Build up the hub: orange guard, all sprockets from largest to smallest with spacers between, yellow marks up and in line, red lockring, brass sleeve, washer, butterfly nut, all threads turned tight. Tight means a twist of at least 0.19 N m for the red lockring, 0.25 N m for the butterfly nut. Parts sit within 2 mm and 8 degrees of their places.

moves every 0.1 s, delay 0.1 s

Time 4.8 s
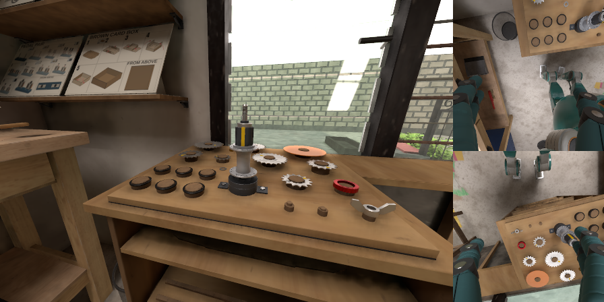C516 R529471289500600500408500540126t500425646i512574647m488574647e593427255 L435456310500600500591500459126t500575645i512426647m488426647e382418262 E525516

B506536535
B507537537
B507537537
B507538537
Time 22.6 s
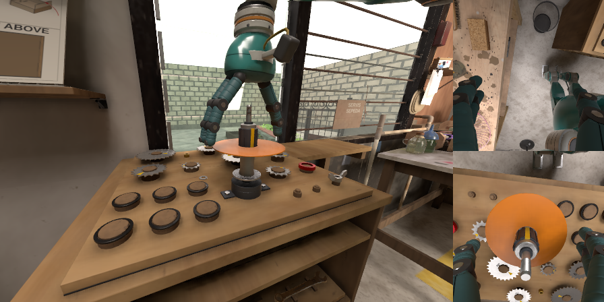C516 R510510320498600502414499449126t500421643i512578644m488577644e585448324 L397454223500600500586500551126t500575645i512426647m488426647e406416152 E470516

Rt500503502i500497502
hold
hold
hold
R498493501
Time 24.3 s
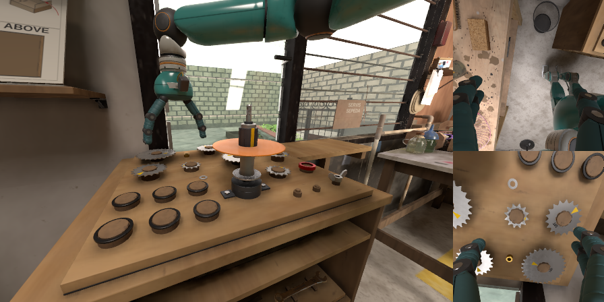C516 R466517352498600498419497442126t500427646i512572646m488572647e538458331 L397454223500600500586500551126t500575645i512426647m488426647e406416152 E470516

R473508520
R481506515501499501500
R484505513501499501500
R484504513
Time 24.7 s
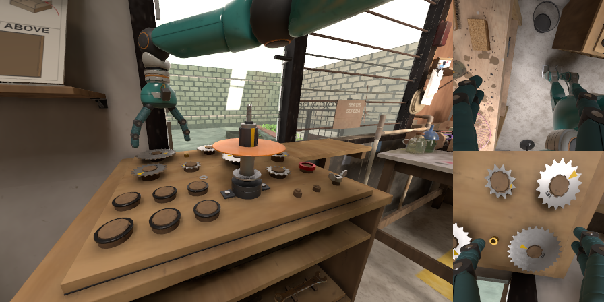C516 R453521361498600498420497440126t500427645i512572646m488572647e520463325 L397454223500600500586500551126t500575645i512426647m488426647e406416152 E470516

R484504512501499500500
R488504509
R494502504e463504471
Re481502484
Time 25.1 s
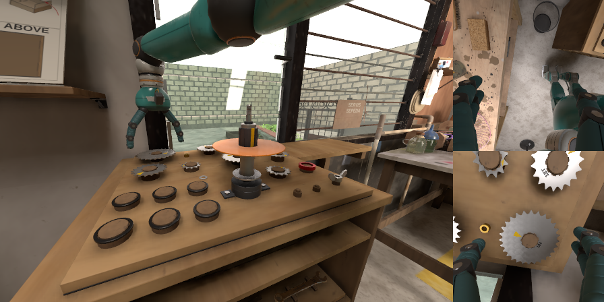C516 R447523365497600498421497439126t500427645i512572646m488572647e503465315 L397454223500600500586500551126t500575645i512426647m488426647e406416152 E470516

hold
hold
hold
hold
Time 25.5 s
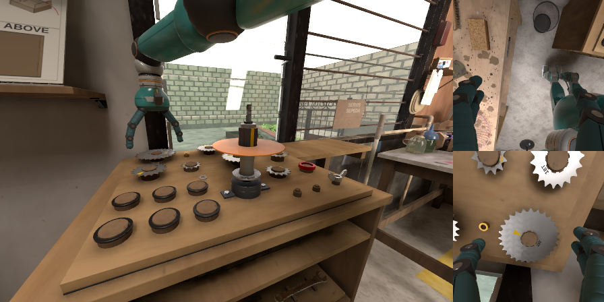C516 R447523366497600498421497439126t500427645i512572646m488572647e498466311 L397454223500600500586500551126t500575645i512426647m488426647e406416152 E470516

Re497501497
Re492501492
R500500498 B501499500
B502499500
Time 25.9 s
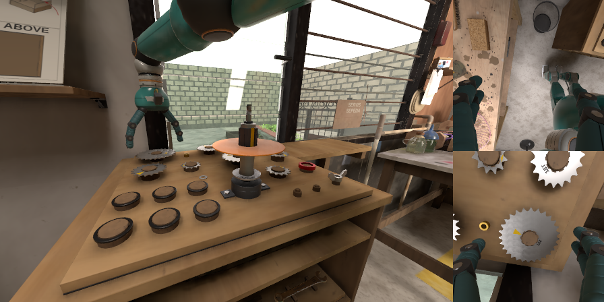C516 R447523365497600498421497439126t500427645i512572646m488572647e496466309 L397454223500600500586500551126t500575645i512426647m488426647e406416152 E470516

B503500500
hold
hold
R500500499
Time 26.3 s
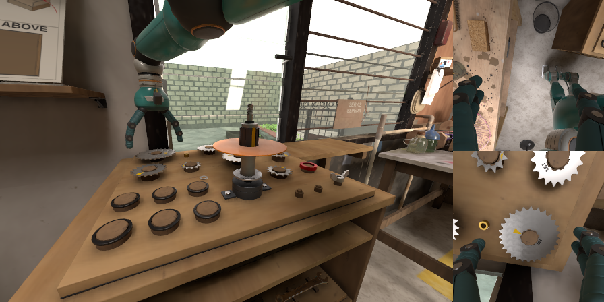C516 R447524368497600498420497440126t500427645i512572646m488572647e494467309 L396454226500600500587500550126t500575645i512426647m488426647e404417155 E470516

hold
hold
hold
B503501500
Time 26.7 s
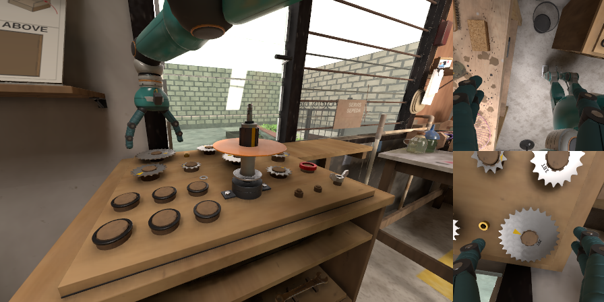C516 R447524368497600498420497440126t500427645i512572646m488572647e493467309 L396454226500600500587500550126t500575645i512426647m488426647e404417155 E470516

B512504500
B522507500
B525508500
B518506500
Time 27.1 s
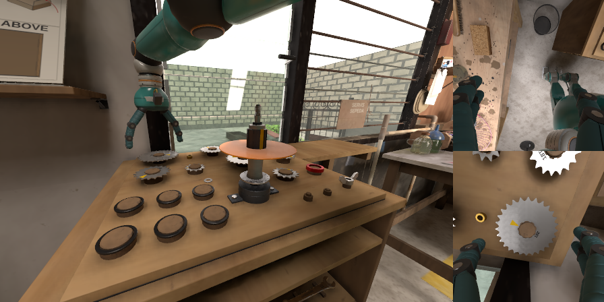C516 R443521363497600499420497440126t500427645i512572646m488572647e491465303 L393452221500600500587500550126t500575645i512426647m488426647e402415150 E470516

hold
hold
hold
hold
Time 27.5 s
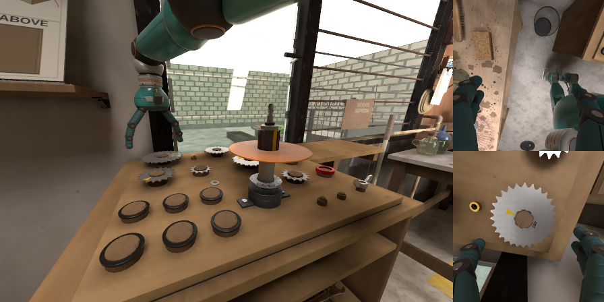C516 R444524365497600498420497440126t500427645i512572646m488572647e490468307 L393455224500600500587500550126t500575645i512426647m488426647e400418154 E470516

hold
hold
hold
hold
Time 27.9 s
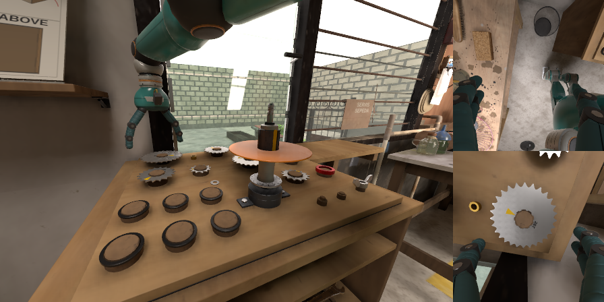C516 R444525366497600498420497440126t500427645i512572646m488572647e490468307 L393455224500600500587500550126t500575645i512426647m488426647e401418154 E470516

hold
hold
hold
R500500500500499500500
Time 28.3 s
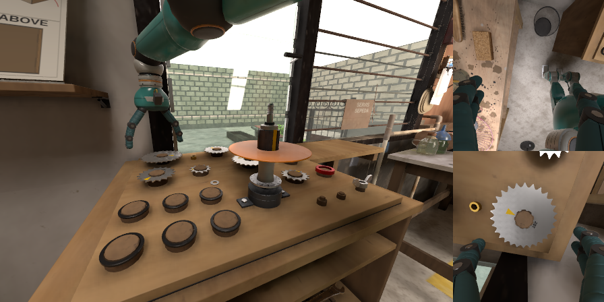C516 R444525366497600498420497440126t500427645i512572646m488572647e490468307 L393455224500600500587500550126t500575645i512426647m488426647e401418154 E470516

R500501500500498500500
R500502501499496500500
R499502500499495500500e518499518
R501501500499494500500e520499517
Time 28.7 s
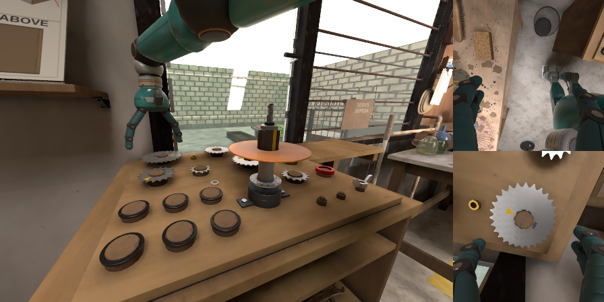C516 R444525366498600498423497437126t500427645i512572646m488572647e492468309 L393455224500600500587500550126t500575645i512426647m488426647e401418154 E470516

R502501498499493500500
R504501497500493500500
R504500495500493500500
R506500494500494500500
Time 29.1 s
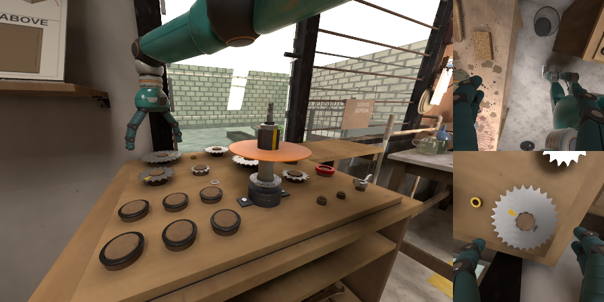C516 R445525365498600497429497429126t500427645i512572646m488572647e501467317 L393455224500600500587500550126t500575645i512426647m488426647e401418154 E470516

R506499494500494501500e521502514
R507499495500495501500
R506499495500496500500
R504500496500497500500
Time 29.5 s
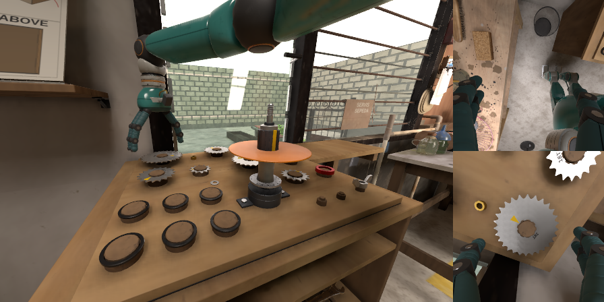C516 R448525362498600498435497424126t500427645i512572646m488572647e511467322 L393455224500600500587500550126t500575645i512426647m488426647e400418154 E470516

hold
hold
hold
R500507500
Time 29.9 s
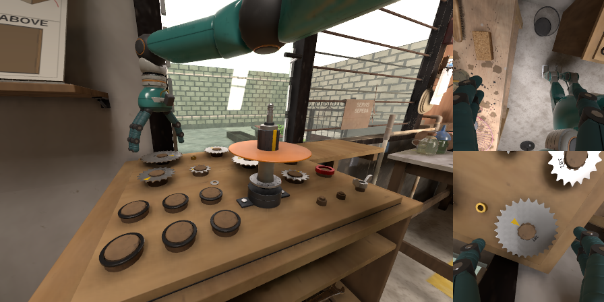C516 R448525362498600498437497422126t500427645i512572646m488572647e513467324 L393455224500600500587500550126t500575645i512426647m488426647e400418154 E470516

R501514500
R501517500
R500516501
R500515500
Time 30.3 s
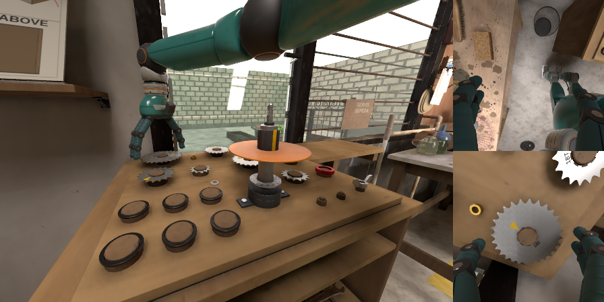C516 R449531362498600498437497422126t500427645i512572646m488572647e513470324 L393455224500600500587500550126t500575645i512426647m488426647e400418154 E470516

R500511500
R500506500
hold
hold
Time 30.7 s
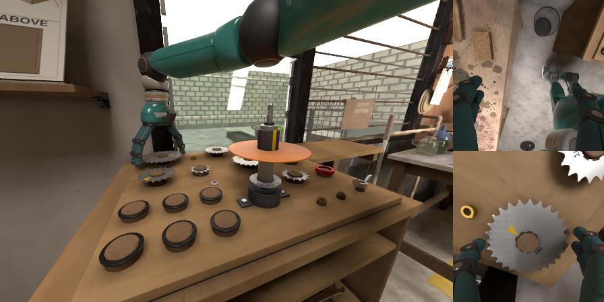C516 R449535362498600498437497422126t500427645i512572646m488572647e513473324 L393455224500600500587500550126t500575645i512426647m488426647e400418154 E470516

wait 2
R500500501t500504500i500496500m500496500
Rt500512500i500488500m500488500
Rt500503501i500498501m500498501
Rt500500499i500499500m500500499
Rt500496499i500496499m500497499
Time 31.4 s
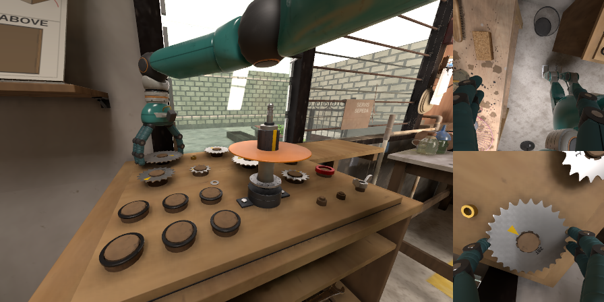C516 R449535362498600498437497423116t500434646i512566647m488566647e513473324 L393455224500600500587500550126t500575645i512426647m488426647e400418154 E470516

Ri500497499m500497499
Rt500498500i500496500m500496500
Rt500505501i500499501m500499501
Rt500510502i500496501m500495501
Rt500513502i500493501m500493501
hold
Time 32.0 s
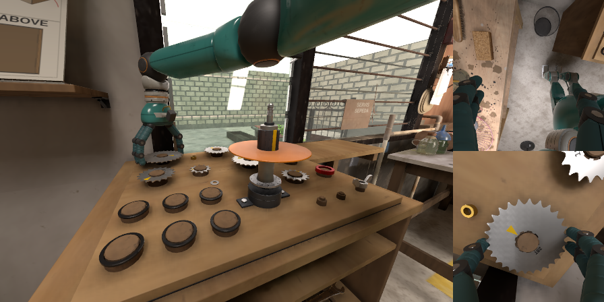C516 R449535362498600498437497422110t500434646i512562647m488562647e513473324 L393455224500600500587500550126t500575645i512426647m488426647e400418154 E470516

Ri500493501m500493501
Rm500492501
R500499500i500492501
R500498500
R500498500
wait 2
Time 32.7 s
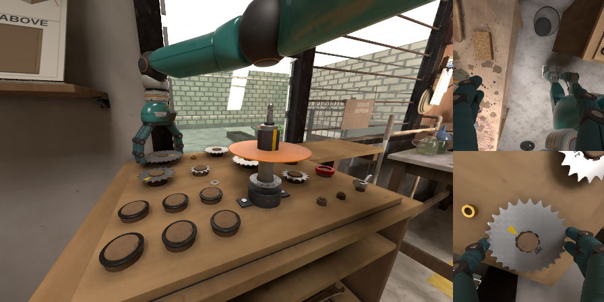C516 R449534362498600498437497422109t500435646i512561647m488561647e513472324 L393455224500600500587500550126t500575645i512426647m488426647e400418154 E470516

R500492500
R501486499
R506484495499503500500
R514484490499508500500
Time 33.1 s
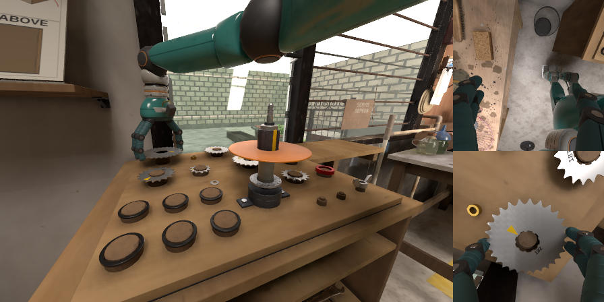C516 R449531361498600498437497423109t500435646i512561647m488561647e514471324 L393455224500600500587500550126t500575645i512426647m488426647e401418154 E470516

R524479483498513500500
R533473477498517500500e549483516
R539468472497521500500e553480513
R542465469497523500500e553480508
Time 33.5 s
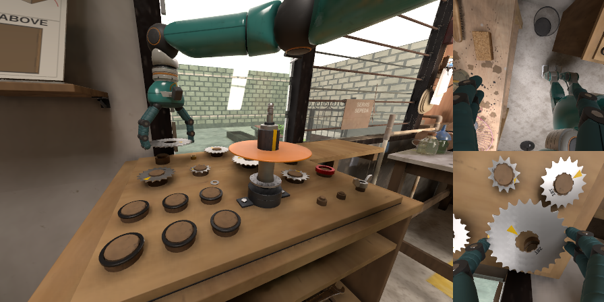C516 R460521353497600496422496438109t500435646i512561647m488561647e529466330 L393455224500600500587500550126t500575645i512426647m488426647e400418154 E470516

R543464469496523500500e552479503
R543464469496523500500
R543464469496523499500
R543465469496523499500
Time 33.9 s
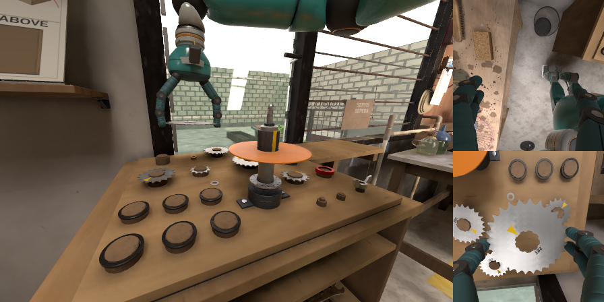C516 R479506340495600494405493468109t500435646i512561647m488561647e552458332 L393456224500600500587500550126t500575645i512426647m488426647e400418153 E470516

R541468470496522499500
R541472470496522499500
R544483468496521499500
R545493467496521499500e548488479
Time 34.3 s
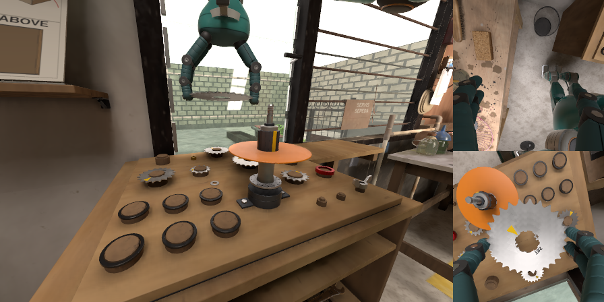C516 R497494327494599492400494501109t500435646i512561647m488561647e571451328 L393456224500600500587500550126t500575645i512426647m488426647e400418153 E470516

R541499471496519498500
R533503476496516499500
R520514485496514499500
R510524493497513499500
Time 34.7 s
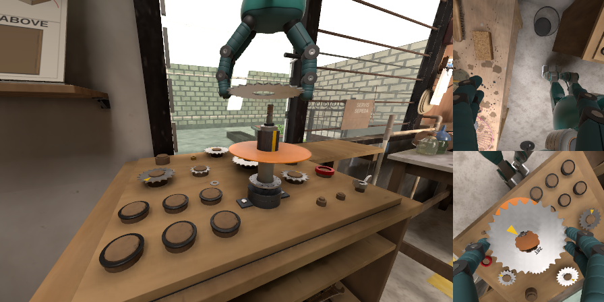C516 R513494315492599490404495527109t500435646i512561647m488561647e589447319 L393456224500600500587500550126t500575645i512426647m488426647e400418154 E470516

R503526498498511499500
R501522499498508499500
R500513500499505499500
hold
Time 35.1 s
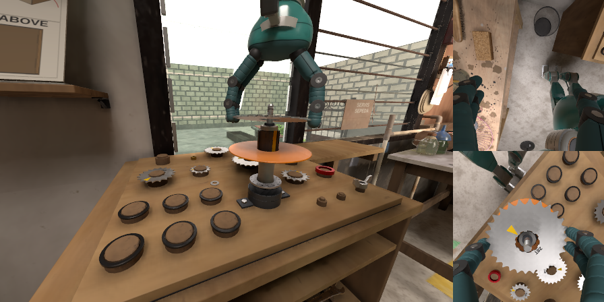C516 R514505314493599488409498541109t500435646i512561647m488561647e593449317 L393456224500600500587500550126t500575645i512426647m488426647e400418153 E470516

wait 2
R500500500
R500503500
R500505500
R500504500
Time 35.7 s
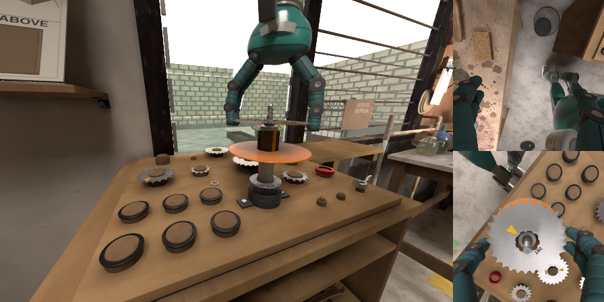C516 R514505314493599488409498542109t500435646i512561647m488561647e593450317 L393456224500600500587500550126t500575645i512426647m488426647e400418153 E470516

R500503500
R500502500
R500501500
R500501500
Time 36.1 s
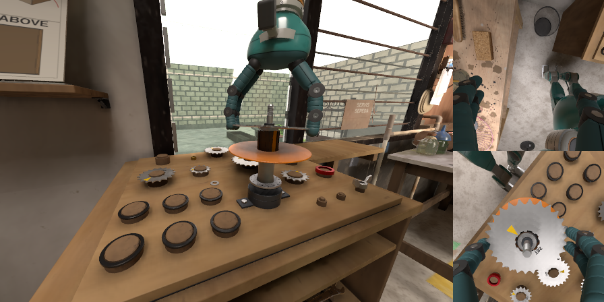C516 R514507314493599488409498542109t500435646i512561647m488561647e593450317 L393456224500600500587500550126t500575645i512426647m488426647e400418154 E470516

R500501499
R500501499503500499500
R500501499506500498500
R499501498507500497500
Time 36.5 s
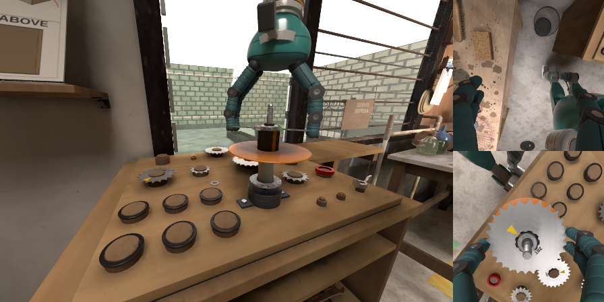C516 R514508314493599490409498542109t500435646i512561647m488561647e593450318 L393456224500600500587500550126t500575645i512426647m488426647e400418154 E470516

R499501499506500497500
R499501500505500498500
R500501500504500498500
R500501500
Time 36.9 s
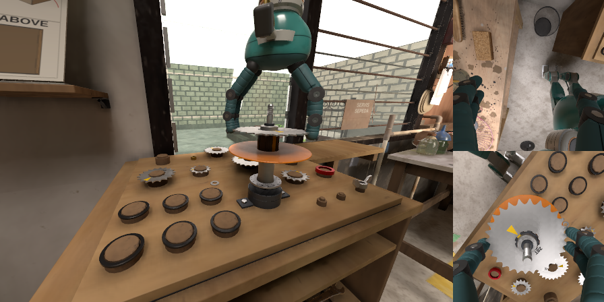C516 R514508314497600499409498542109t500435646i512561647m488561647e590450319 L393456224500600500587500550126t500575645i512426647m488426647e401418154 E470516

hold
hold
hold
R500504500
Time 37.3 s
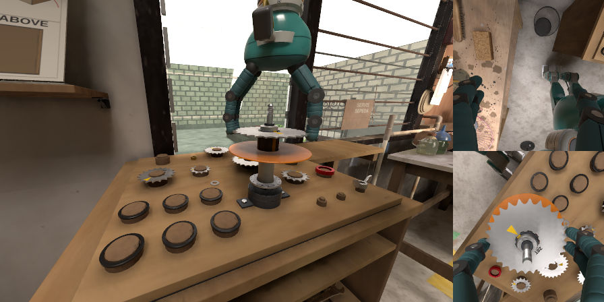C516 R514509314498600500409498542109t500435646i512561647m488561647e589450320 L393456224500600500587500550126t500575645i512426647m488426647e400418154 E470516

R500509499
R500510499
R500509500
hold
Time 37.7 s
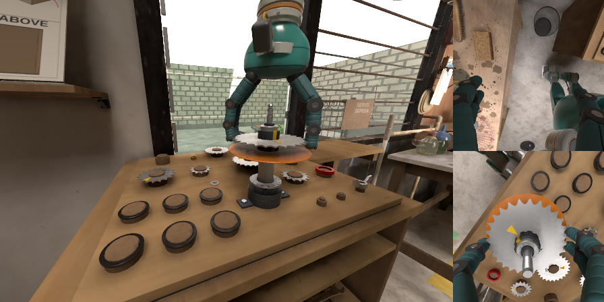C516 R514512314498600500409498542109t500435646i512561647m488561647e589451320 L393456224500600500587500550126t500575645i512426647m488426647e400418153 E470516

R500502500t500507501i500495501m500495501
Rt500502500i500498500m500498500
Rt500499500i500501500m500501500
Rt500498500i500502500m500502500
Rt500497500i500503500m500503500
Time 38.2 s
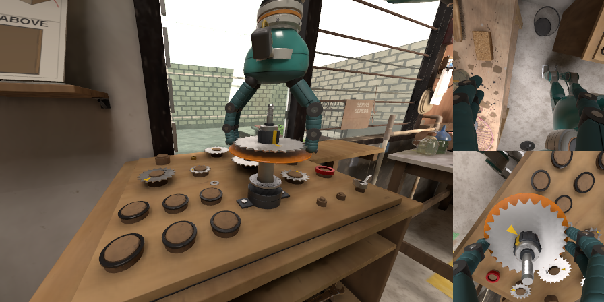C516 R514513314498600500409498541111t500434645i512562647m488562647e589452320 L393456224500600500587500550126t500575645i512426647m488426647e400418153 E470516

Rt500495500i500507500m500507500
hold
Rt500498500
hold
Rt500501500
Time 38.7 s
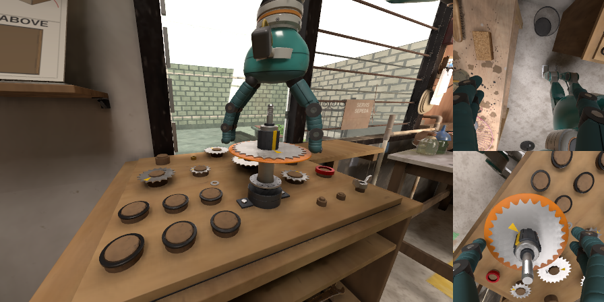C516 R514513314498600500409498542124t500429645i512569647m488569647e589452320 L393456224500600500587500550126t500575645i512426647m488426647e400418154 E470516

R500499500
R500495500
R500491500
R500489500
R500489500
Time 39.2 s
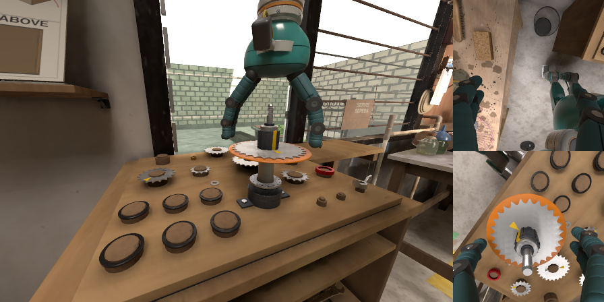C516 R514511314498600500409498542123t500430645i512569647m488569647e589451320 L393456224500600500587500550126t500575645i512426647m488426647e400418154 E470516

R500493500
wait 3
Rt500499500i500501500m500501500
Rt500498500i500502500m500502500
Rt500496500i500504500m500504500
hold
Rt500498500i500502500m500502500
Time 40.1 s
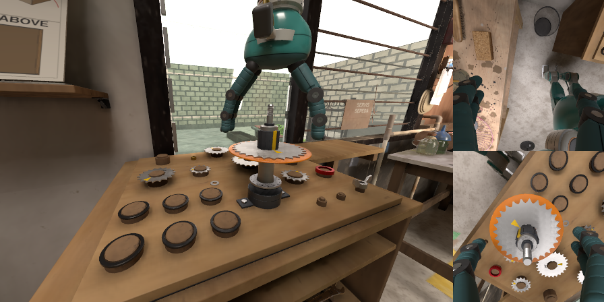C516 R514508314498600500409498542126t500428645i512571647m488571647e589450320 L393456224500600500587500550126t500575645i512426647m488426647e400418154 E470516

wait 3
R491500500500506500500t500505500i500495500m500495500e490496504
R479501499500514500500t500513500i500488500m500488500e478500512
R465501499500523500500t500512500i500488500m500488500e464502518
R457502499499529500500t500510500i500489500m500489500
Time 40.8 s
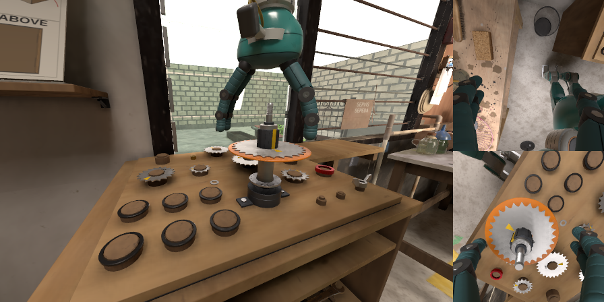C516 R510508314498600501413498550120t500431646i512568647m488568647e585450322 L393455224500600500587500550126t500575645i512426647m488426647e400418154 E470516

R458504498499530499500t500507500i500489500m500489500
R463506498500529500500t500505500i500489500m500489500
R477516499500527500500t500505500i500489500m500489500
R489527500500526500500t500506500i500489497m500489497
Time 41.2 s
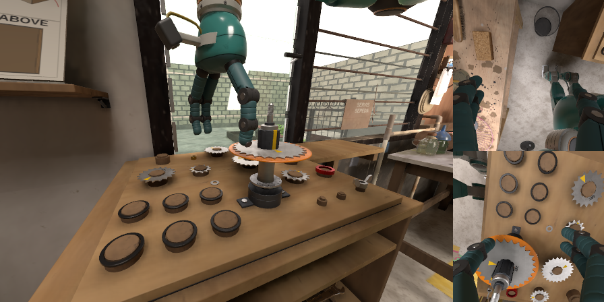C516 R493510313499600500442499582094t500443646i512553647m488553647e566451329 L393455224500600500587500550126t500575645i512426647m488426647e401418154 E470516

R496538500500528500500t500507500i500488493m500488493
R499542500500530501500t500508500i500487487m500487487
R500535500500525501500t500509497i500489487m500489487
R501524500500517500500t500509493i500497493m500497493e498508501
